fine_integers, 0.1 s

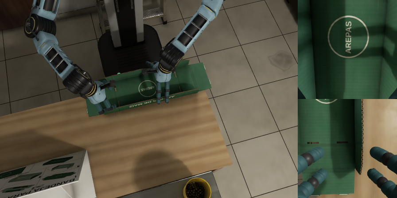R 563 -195 95, 5 38 -93, 100 -3 4, 61, tips 19 -39 122, 19 38 121, -19 38 121, -19 -38 121. L 522 14 47, 0 -26 -97, -100 2 0, 112, tips 18 94 113, 19 -94 113, -19 -96 111, -19 92 115. Base. Camera 997 -147 1165, -34 9 -93, 26 96 0
56293,-19541,9478,-20495,-20064,-4437,6077,1860,-3878,12178,1857,3819,12105,-1857,3816,12119,-1857,-3801,12108,52205,1358,4706,20633,-21025,2678,11170,1822,9437,11278,1857,-9443,11276,-1857,-9626,11113,-1857,9186,11482,0,0,0

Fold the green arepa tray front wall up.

55447,-21647,9577,-19862,-19498,-4511,6797,1859,-4208,12853,1857,4305,12889,-1857,4302,12901,-1857,-4288,12891,52218,1323,4541,20620,-21012,2700,11170,1822,9442,11272,1857,-9438,11283,-1857,-9266,11372,-1857,9595,11063,10,-8,-3
